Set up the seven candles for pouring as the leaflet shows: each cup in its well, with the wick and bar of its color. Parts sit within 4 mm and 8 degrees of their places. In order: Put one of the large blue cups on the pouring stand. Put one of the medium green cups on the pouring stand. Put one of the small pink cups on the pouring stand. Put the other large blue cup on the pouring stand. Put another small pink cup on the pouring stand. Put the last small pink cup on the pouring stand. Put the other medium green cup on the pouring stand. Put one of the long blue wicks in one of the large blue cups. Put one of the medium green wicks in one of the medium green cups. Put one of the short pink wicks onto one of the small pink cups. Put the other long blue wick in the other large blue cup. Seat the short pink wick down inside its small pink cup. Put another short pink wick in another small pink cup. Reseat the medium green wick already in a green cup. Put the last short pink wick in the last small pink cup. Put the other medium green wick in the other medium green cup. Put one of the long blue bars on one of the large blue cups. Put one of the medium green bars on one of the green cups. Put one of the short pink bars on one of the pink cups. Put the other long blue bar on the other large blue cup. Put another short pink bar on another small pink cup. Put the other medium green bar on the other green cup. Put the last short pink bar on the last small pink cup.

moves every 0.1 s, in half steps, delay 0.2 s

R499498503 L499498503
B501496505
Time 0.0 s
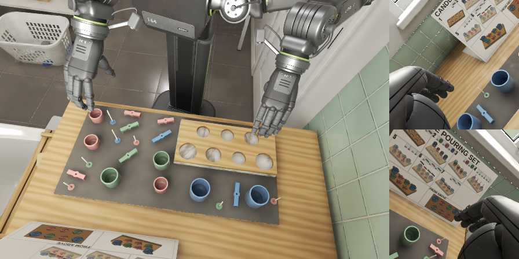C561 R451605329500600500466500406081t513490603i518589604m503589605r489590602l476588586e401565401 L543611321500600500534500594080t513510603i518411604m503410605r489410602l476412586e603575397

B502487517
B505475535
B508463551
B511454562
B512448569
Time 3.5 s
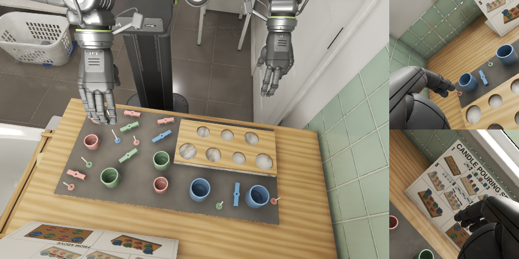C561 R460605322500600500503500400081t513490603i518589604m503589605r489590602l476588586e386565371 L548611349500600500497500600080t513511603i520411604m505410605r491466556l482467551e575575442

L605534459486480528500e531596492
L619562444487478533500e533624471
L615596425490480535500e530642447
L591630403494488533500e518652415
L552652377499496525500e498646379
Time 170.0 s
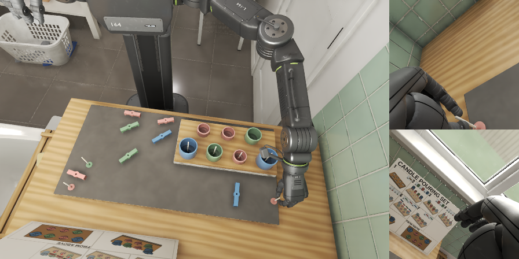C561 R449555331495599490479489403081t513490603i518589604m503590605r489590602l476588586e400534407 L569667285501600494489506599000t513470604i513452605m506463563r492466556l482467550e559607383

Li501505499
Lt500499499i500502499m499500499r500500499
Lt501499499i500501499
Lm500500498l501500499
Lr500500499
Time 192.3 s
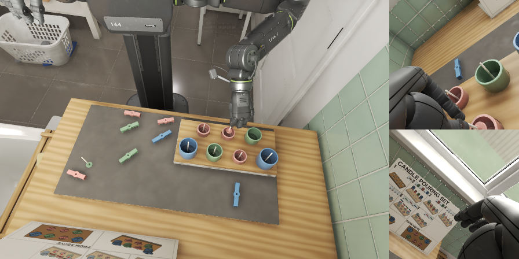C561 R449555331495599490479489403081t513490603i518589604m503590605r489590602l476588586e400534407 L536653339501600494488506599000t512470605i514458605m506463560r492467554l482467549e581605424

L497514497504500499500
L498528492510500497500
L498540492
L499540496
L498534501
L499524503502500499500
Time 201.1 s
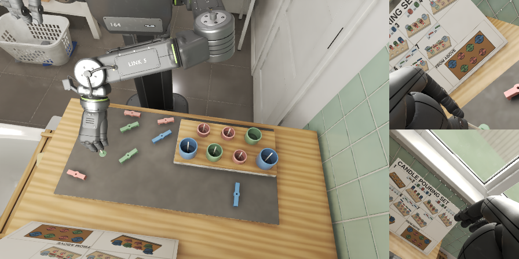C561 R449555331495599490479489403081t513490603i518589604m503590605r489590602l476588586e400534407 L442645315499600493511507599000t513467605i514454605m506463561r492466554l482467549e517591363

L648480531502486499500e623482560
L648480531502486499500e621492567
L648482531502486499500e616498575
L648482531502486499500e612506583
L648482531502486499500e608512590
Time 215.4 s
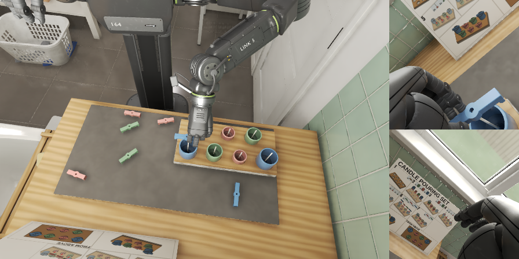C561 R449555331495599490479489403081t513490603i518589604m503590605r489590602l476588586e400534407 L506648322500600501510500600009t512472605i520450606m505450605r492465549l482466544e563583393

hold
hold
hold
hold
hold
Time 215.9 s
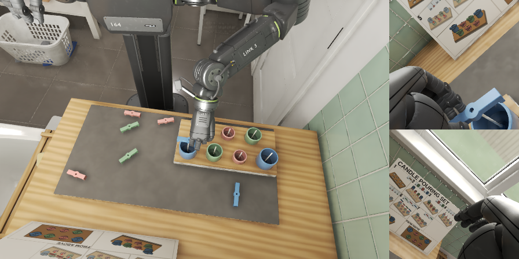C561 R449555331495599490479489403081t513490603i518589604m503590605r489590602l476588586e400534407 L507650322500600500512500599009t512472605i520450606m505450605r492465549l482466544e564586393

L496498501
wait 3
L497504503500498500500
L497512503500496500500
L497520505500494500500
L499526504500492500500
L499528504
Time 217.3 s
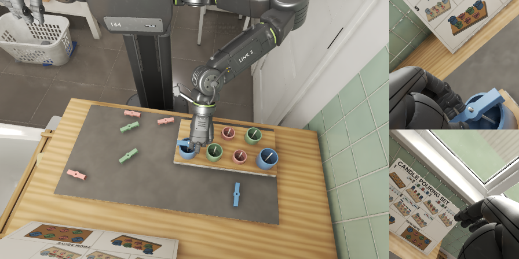C561 R449555331495599490479489403081t513490603i518589604m503590605r489590602l476588586e400534407 L506656322500600500508500600009t512472605i520450606m505450605r492465549l482466544e564589391

L499500503
hold
hold
L498500501t501496499i499503499m500502499
Lt501500500i500501500m500501500
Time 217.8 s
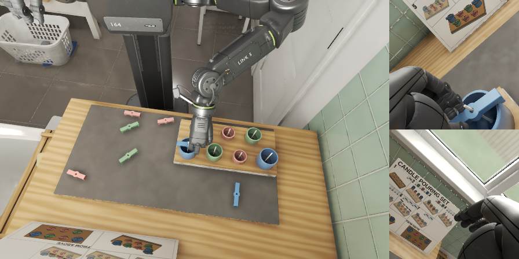C561 R449555331495599490479489403081t513490603i518589604m503590605r489590602l476588586e400534407 L506658322500600500508500600009t512472605i520451606m505450605r492464548l482465544e564590391

Lt500501500i500499500m500499500
L499498503t500501500i500498500m500498500
L499496503t500502500i500497500m500497500
L499490503t500502500i500497500m500497500
L497468503t500505500i500494500m500495500r500500501l500500501
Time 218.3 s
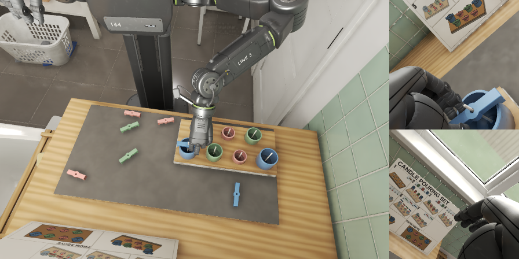C561 R449555331495599490479489403081t513490603i518589604m503590605r489590602l476588586e400534407 L506658322500600500508500600012t512474605i520449606m505448605r492464548l482465544e564590391

L488446508500498500500t500503500m500497500r500500503l500502504
L457436522500490500500r500501503e483464493
L423442541500480500500i500499500l500501502e462456472
L391470555500470500500r500502503l501500501e432460444
L375498564500460500500r500502503l501500501e407466424
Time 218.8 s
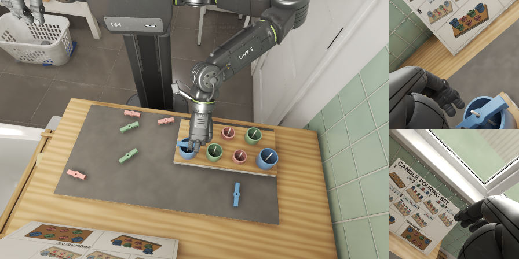C561 R449555331495599490479489403081t513490603i518589604m503590605r489590602l476588586e400534407 L505652323500600500506500600022t512478605i520443606m505444605r492465550l482467547e564587392

L368522566500454500500e378466410
L368536568500450500500r500500502l500500501e344454410
L368544568500450500500l500500501e316444419
L370550568499452498500l500500501e294442438
L374558566500456500500r500499501l500500501e284454458
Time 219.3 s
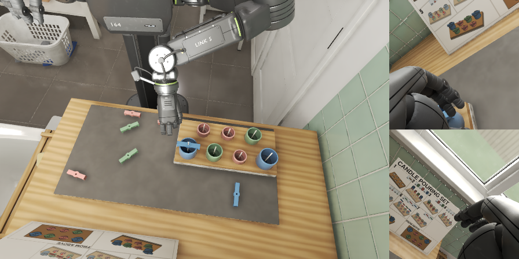C561 R449555331495599490479489403081t513490603i518589604m503590605r489590602l476588586e400534406 L482651334500600501480499598022t512478605i520443606m505444605r492467554l482467548e545579378

L385564561497462499500l500500501e299482473
L412570548498474501500e345512479
L443570532e398534481
L472552519501494502500
hold
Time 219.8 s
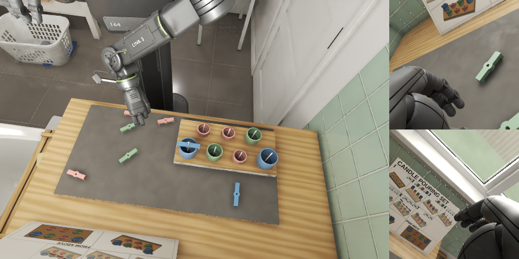C561 R448555331495599490479489403081t513490603i518589604m503590605r489590602l476588586e400534407 L458663346500600500453500588022t512478605i520443606m505444605r492466555l482467550e506572369

L497510505
L499502503500500500500
hold
hold
L501510502
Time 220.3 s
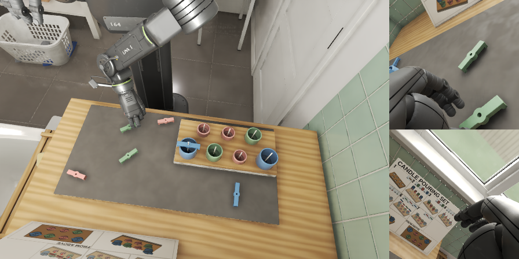C561 R449555331495599490479489403081t513490603i518589604m503590605r489590602l476588586e400534407 L454670348500600500451500587022t512478605i520443606m505444605r492466555l482467550e499576367

L503522501e503526491
L503528503e503532489
L503528501
hold
L501510502
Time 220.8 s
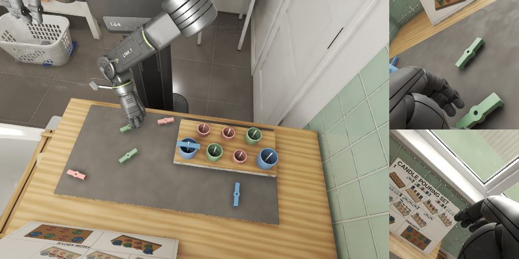C561 R449555331495599490479489403081t513490603i518589604m503590605r489590602l476588586e400534407 L454672348500600500451500587022t512478605i520443606m505444605r492466555l482467550e499579366

hold
hold
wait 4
L503498503
hold
hold
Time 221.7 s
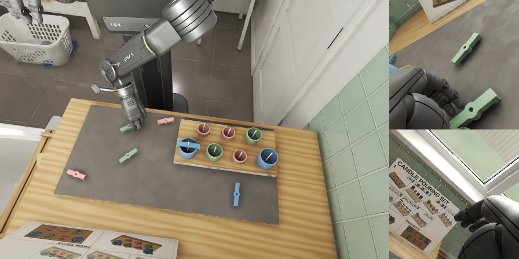C561 R449555331495599490479489403081t513490603i518589604m503590605r489590602l476588586e400534407 L455675348500600500451500587022t512478605i520443606m505444605r492466555l482467550e499581365

hold
hold
Lt500493500i500507500m500505500
hold
Lt500493500i500508500m500505500
Lt500494499i500508499m500505499
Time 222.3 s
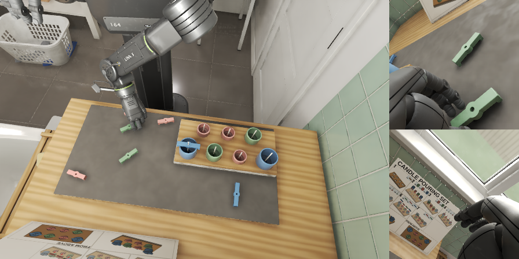C561 R449555331495599490479489403081t513490603i518589604m503590605r489590602l476588586e400534407 L455675348500600500451500587016t512475605i520446606m505446605r492466555l482467550e499581365

Lt500499499i499503499m500506500
Lt501493498i499504498m500502499
Lt502488496i498504498m500502498r500500497l501500498
hold
Li499505499
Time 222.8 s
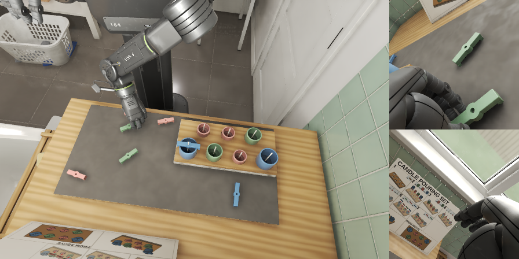C561 R449555331495599490479489403081t513490603i518589604m503590605r489590602l476588586e400534407 L455675348500600500451500587009t512473605i520451606m505450606r492466555l482467550e499581365

Lt501491498m500504499r500500498l500500498
L504486501
L510464497500502500500i499507498r500500498l500500498
L530442489500506500500
L560428477500512500500i499506498m500504498r500500498l500499498
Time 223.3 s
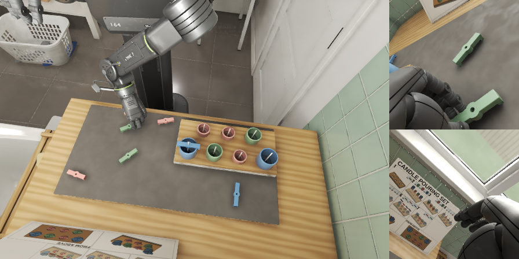C561 R449555331495599490479489403081t513490603i518589604m503590605r489590602l476588586e400534407 L455674348500600500451500587009t512471605i520450606m505449606r492466552l482467547e500581365

L590428468500518500500e609440535
L611434459500524500500
L620444456500528500500i499505498r500499499l500499499
L624452453500532500500e654484559
L626456453499536498500e671518566
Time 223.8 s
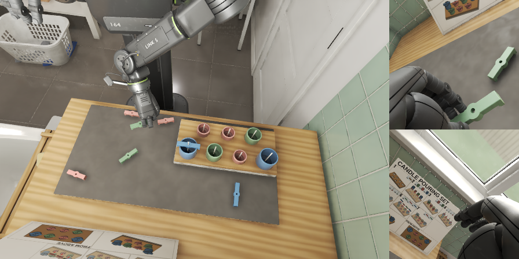C561 R449555331495599490479489403081t513490603i518589604m503590605r489590602l476588586e400534407 L469661342500600500460500592009t512472605i520451606m505449605r492466549l482466544e516571370

L626458453499538498500e681550576
L627460452499538498500e677578585
L629462451497538499500e659590593
L629462451497536499500e632592593
L631464451497536499500e604578591
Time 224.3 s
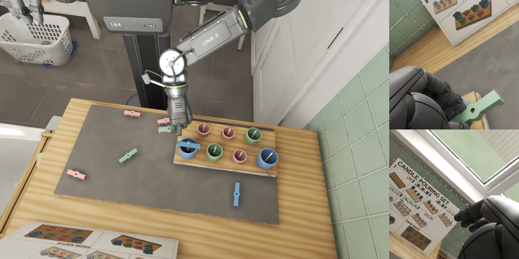C561 R449555331495599490479489403081t513490603i518589604m503590605r489590602l476588586e400534407 L494652333500600501484499599009t512472605i521451606m505449605r492465549l482465544e549574384

L631472451499532498500
L629486451499530498500t503490497r499499499
L611506459499524498500
L577532472
L543540484498508501500e511534507
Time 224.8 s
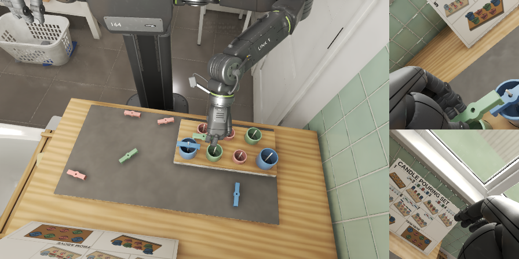C561 R449555331495599490479489403081t513490603i518589604m503590605r489590602l476588586e400534407 L520647322500600501507499600009t512472605i521451606m505449605r492465548l482465544e570588401

L517530495e508526504
hold
hold
hold
hold
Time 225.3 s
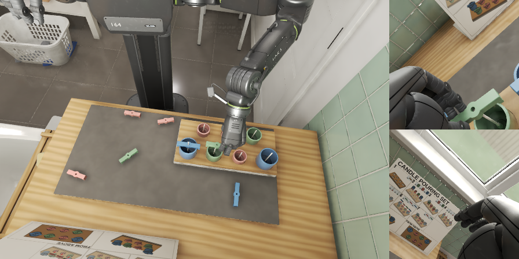C561 R449555331495599490479489403081t513490603i518589604m503590605r489590602l476588586e400534407 L528653319500600500512500599009t513471605i521450606m505449605r491464548l482465544e573594404

hold
hold
L496498501
hold
hold
L496498501
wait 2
L499504503500498500500
L499512504500496500500t501490497
L499520504500494500500
L499526504500492500500
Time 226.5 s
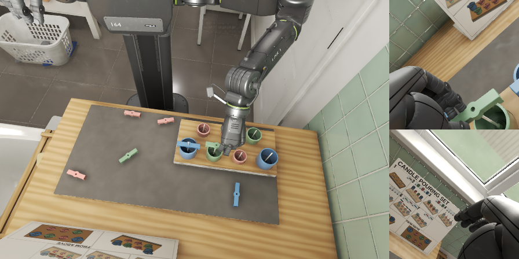C561 R449555331495599490479489403081t513490603i518589604m503590605r489590602l476588586e400534407 L527653319500600500512500599009t513471605i521450606m505449605r491464548l482465544e573594403

L499530503
L497530503
L497526503
L499518503
L499512503
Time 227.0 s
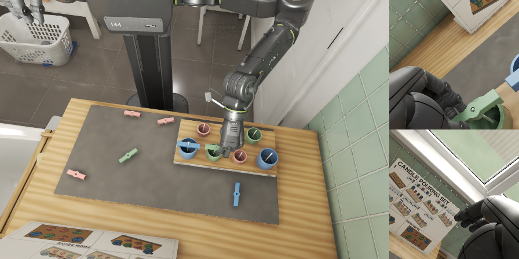C561 R449555331495599490479489403081t513490603i518589604m503590605r489590602l476588586e400534407 L528658320500600500508500600009t513471605i521451606m505449605r491464548l482465544e572596403

hold
hold
hold
hold
Lt500495498i499502499m500502499
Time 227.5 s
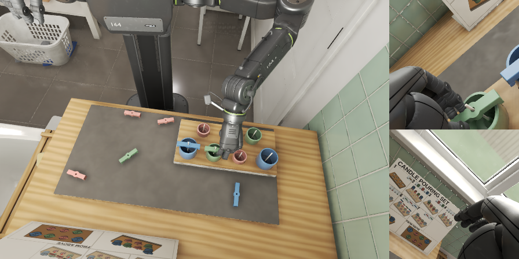C561 R449555331495599490479489403081t513490603i518589604m503590605r489590602l476588586e400534407 L528661320500600500508500600009t513471605i521451606m505449605r491464548l482465544e572597402

Lt500501500i500501500m500501500
Li500499500m500499500
Lt500501500i500498500m500498500
Lt500501500i500497500m500497500
L497492503t500503500i500497500m500497500
L497470503t500506500i500494500m500495500r500500501l500500501
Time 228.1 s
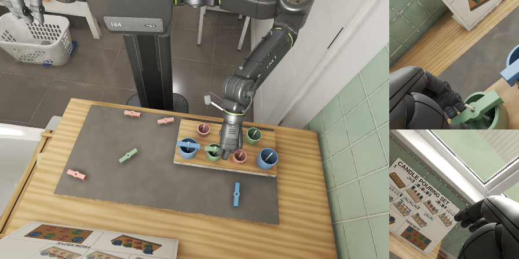C561 R449555331495599490479489403081t513490603i518589604m503590605r489590602l476588586e400534407 L528661320500600500508500600012t512473605i521449606m506448605r491464548l482465544e572597402

L490444507t500504500m500497500r500500503l501502503
L459432523i499497500r500500504
L425436542l500501502e492470494
L394458558500502500500r500502503l500500501e483470480
L378482567499504498500r500502503l500500501
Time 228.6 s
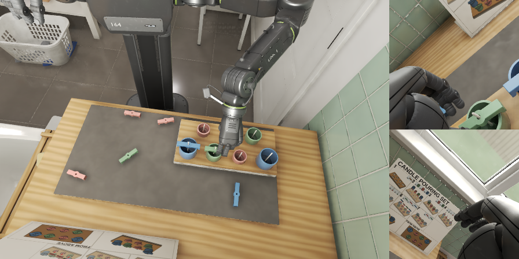C561 R449555331495599490479489403081t513490603i518589604m503590605r489590602l476588586e400534407 L525654321500600500508500600022t512478605i520443606m506443605r491465551l482467546e573595403

L371504571r500501503l500500501
L368516573500506500500i500501499l500500501
L368522573l500500501e446488429
L368526575503506501500l500500501e436488422
L368526575501506502500l500500501e426488416
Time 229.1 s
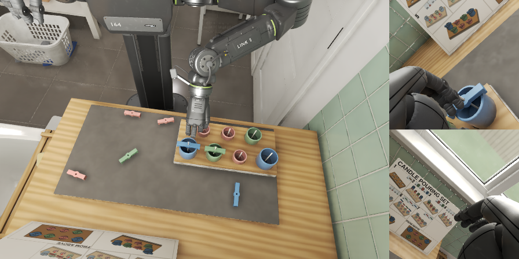C561 R449555331495599490479489403081t513490603i518589604m503590605r489590602l476588586e400534406 L501651334501600499510501600022t512478605i520444605m506443605r491466555l482467548e568591397

L368526575501506502500l501500501
L368528575501506502500e392486410
L370532572l501500501e363472411
L371538571500504500500e340452418
L380546567500504500500e326450433
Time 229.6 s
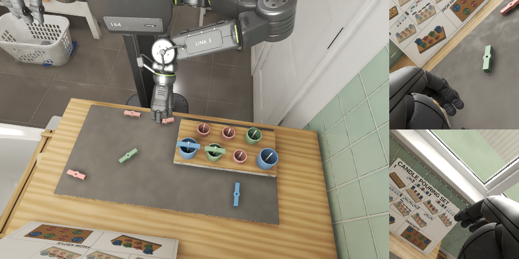C561 R449555331495599490479489403081t513490603i518589604m503590605r489590602l476588586e400534407 L476657348500600500513500599022t512478605i520444605m506443605r491466555l482467549e553589380

L408556554e349470451
L442560535e393498466
L472548519
L490528509
hold
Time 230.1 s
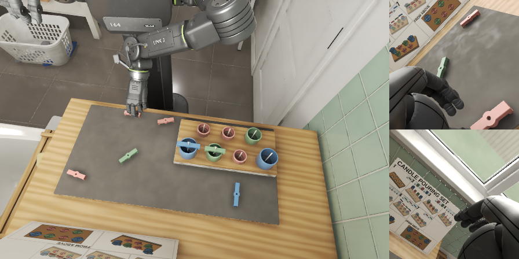C561 R448555331495599490479489403081t513490603i518589604m503590605r489590602l476588586e400534407 L456667359500600500515500599022t512478605i520444605m506443605r491466555l482467550e523582367

hold
hold
hold
hold
hold
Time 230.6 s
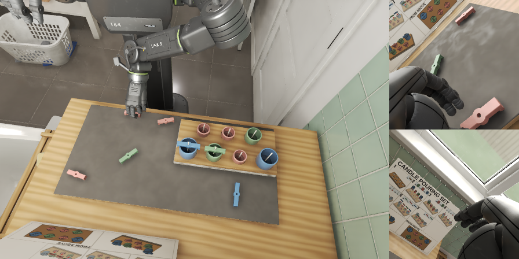C561 R449555331495599490479489403081t513490603i518589604m503590605r489590602l476588586e400534407 L455670359500600500515500599022t512478605i520444605m506443605r491466555l482467550e520584366

L503500501
hold
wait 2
L501510502
L499520503501502497500
L499528503
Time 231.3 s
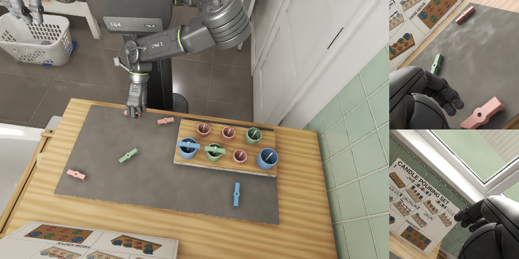C561 R449555331495599490479489403081t513490603i518589604m503590605r489590602l476588586e400534407 L456670359500600500515500599022t512478605i520444605m506443605r491466555l482467550e520584366

L499526503
L501518502500500500500
hold
hold
hold
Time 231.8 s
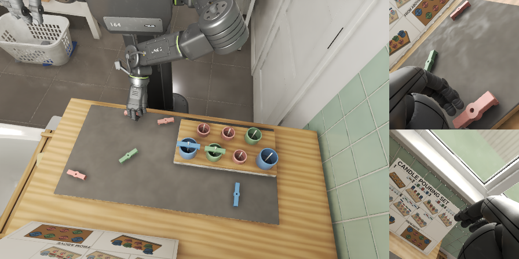C561 R449555331495599490479489403081t513490603i518589604m503590605r489590602l476588586e400534407 L456674359501600501516499599022t512478605i520444605m506443605r491466555l482467550e519587365

hold
Lt500493499i500504500m500505500
hold
Lt500494500m500505500
Lt500496500i500504500m500505500
Lt500496500m500505500
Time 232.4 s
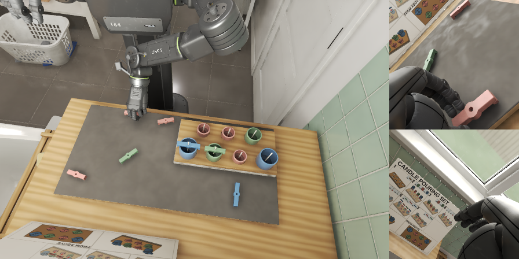C561 R449555331495599490479489403081t513490603i518589604m503590605r489590602l476588586e400534407 L456675359501600500516499599014t512474604i520447605m506447605r491466555l482467550e519588365

Lt500501500i500504501m500500499
Lt501495499i500500499m499502499
Lt501490497i499502499m499504498r500500498l500500498
L500484500
L503458497i499504499m500505498r500500497e514464512
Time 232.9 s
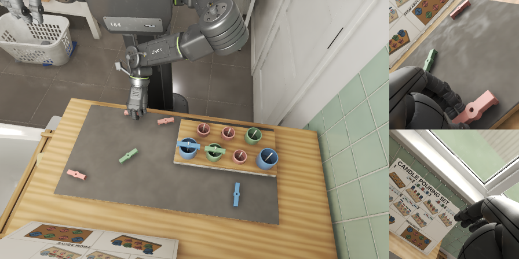C561 R449555331495599490479489403081t513490603i518589604m503590605r489590602l476588586e400534407 L456674359501600500516499599011t512473605i520449606m506449605r491466555l482467550e519588365

L520432483l501500498e540442527
L546414465r500500498e572428544
L571414444r500500498l500500498e600434559
L591424430e616448569
L605440421r500500498l500500498e623482571
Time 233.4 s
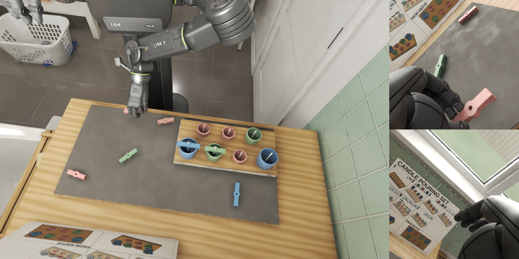C561 R449555331495599490479489403081t513490603i518589604m503590605r489590602l476588586e400534407 L458666357501600500516500599009t513471605i519448605m505449605r491466552l482467547e524581368

L612452417498498501500e626514570
L619462419e624538570
L624466422e616554571
L628470427500498500500t500492498r500499499l500499499e602554571
L632472432e585542572
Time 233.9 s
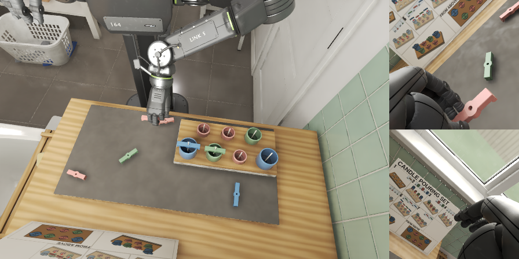C561 R449555331495599490479489403081t513490603i518589604m503590605r489590602l476588586e400534407 L478654341500600500516500599009t513471605i519449605m505449605r492466550l482467545e548577381

L633472438499496498500e571542568
L635472443e563540566
L638470451r500499499e554536565
L640472459e544528562
L643474462497498499500e537522558
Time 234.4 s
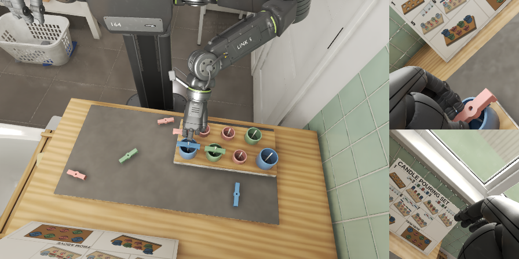C561 R449555331495599490479489403081t513490603i518589604m503590605r489590602l476588586e400534407 L504649327500600501514499599009t512471605i519449605m505450605r492465549l482466544e566586396

L643482468e531520551
L642498471
L635522475500498500500
L612548482
L574564489e508536504
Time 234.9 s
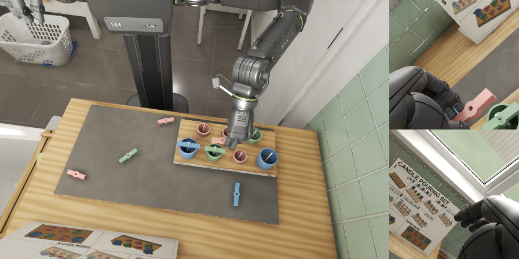C561 R449555331495599490479489403081t513490603i518589604m503590605r489590602l476588586e400534407 L533645319500600500513500599009t512471605i519449605m505450605r492465548l482466544e574591407

L539562496e503530497
Le501520496
L503518501t499492498m500504499
L499504503
hold
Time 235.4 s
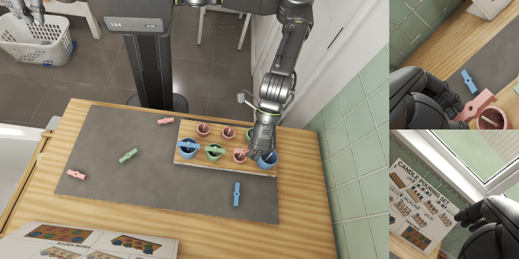C561 R449555331495599490479489403081t513490603i518589604m503590605r489590602l476588586e400534407 L548655316499600501512499599009t512471605i519449605m505450605r492465548l482466544e576597409

hold
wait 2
L496496501
L494496502
hold
hold
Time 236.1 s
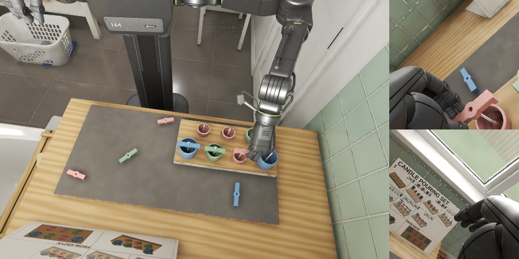C561 R449555331495599490479489403081t513490603i518589604m503590605r489590602l476588586e400535406 L548656316500600500512500599009t511471605i519449605m506449606r492465548l482466544e576598409

hold
L497500505499502498500
L498504507499504498500
L498506507
L497510505t501492497i500503499m499505498
L497516503
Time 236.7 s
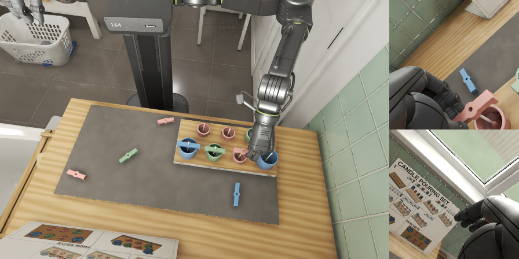C561 R449555331495599490479489403081t513490603i518589604m503590605r489590602l476588586e400535407 L548656317500600500513500599009t511471605i519449605m506449606r492465548l482466544e576598409

L497524503
L499530503
L499530503
L499526503
L499520503
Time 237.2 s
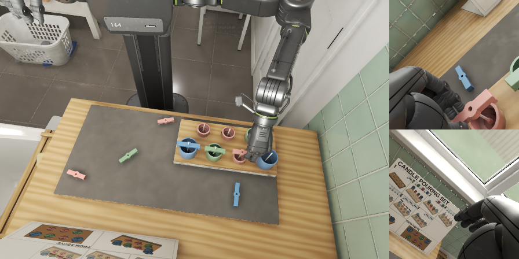C561 R449555331495599490479489403081t513490603i518589604m503590605r489590602l476588586e400535406 L548660317500600500514500599009t512471604i520449605m505449606r492465548l482466544e576599409

hold
hold
hold
hold
L497500503t501494498m500504498
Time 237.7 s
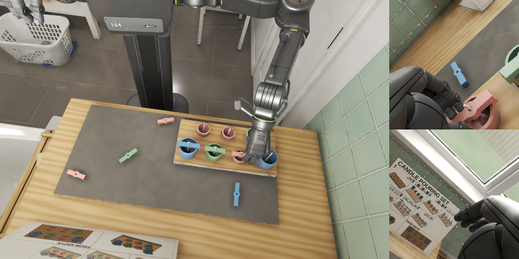C561 R449555331495599490479489403081t513490603i518589604m503590605r489590602l476588586e400535407 L548664317500600500514500599009t512471604i520449605m505449606r492465548l482466544e576600408

Lt500498500i500501500m500501500
Lt500501500i500499500m500499500
Lt500501500i500498500m500498500
L499496503t500501500i500498500m500498500
L498490501t500502500i500497500m500497500
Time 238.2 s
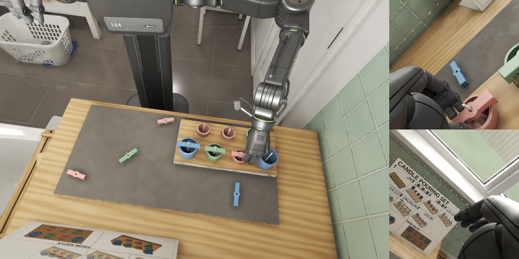C561 R449555331495599490479489403081t513490603i518589604m503590605r489590602l476588586e400535407 L548664317500600500514500599011t512472605i520448605m505448606r492465548l482466544e576600408

L498468501t500505500i500495500m500495500r500500501l500500501
L497446497500494500500t501505500i500497500l500500502
L492438481500472500500r500501505l500501502
L485444467500448500500m500500499l501502503
L483466457500426500500r500500503l501502503e466468439
